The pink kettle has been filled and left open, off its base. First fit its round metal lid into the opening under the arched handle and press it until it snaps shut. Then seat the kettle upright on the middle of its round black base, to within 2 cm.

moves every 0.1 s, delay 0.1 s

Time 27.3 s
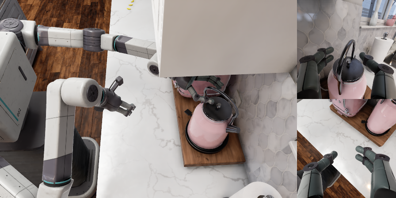C555 R477664362537583541573501432044t500469645i512530647m488530647e425676270 L558661373586510449449500414066t500542646i512460647m488459646e434670456

L463495524
L458495525500500500500m500501500
L454496524
L453497521
L456498518
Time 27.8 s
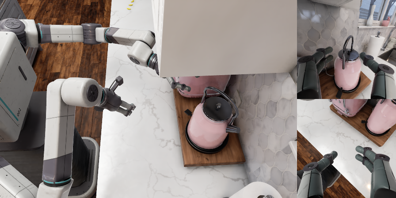C555 R477664362537583541573501432044t500469645i512530647m488530647e425676270 L538659386586510450449500414067t500542646i512459647m488459647e426679478

L462499515
L469499511
L482498506
hold
hold
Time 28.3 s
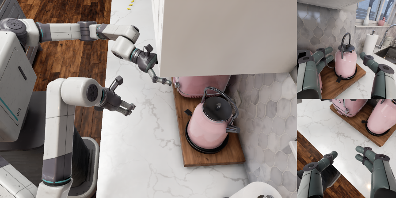C555 R477664362537583541573501432044t500469645i512530647m488530647e425676270 L523659391586510449449500414067t500542646i512459647m488459647e417685490

hold
hold
hold
hold
hold
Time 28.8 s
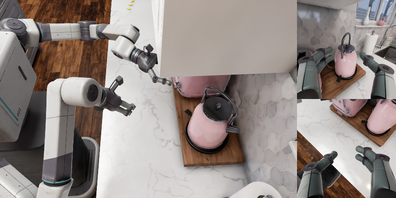C555 R477664362537584541573501432044t500469645i512530647m488530647e425676270 L523659391586510449449500414067t500542646i512459647m488459647e417684490

hold
hold
hold
hold
hold
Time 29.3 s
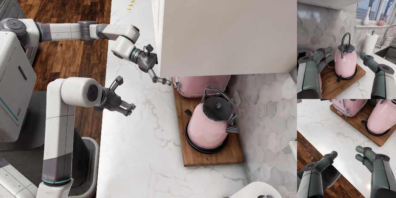C555 R477664362537583541573501432044t500469645i512530647m488530647e425676270 L523659391586510449449500414067t500542646i512459647m488459647e417684490

done
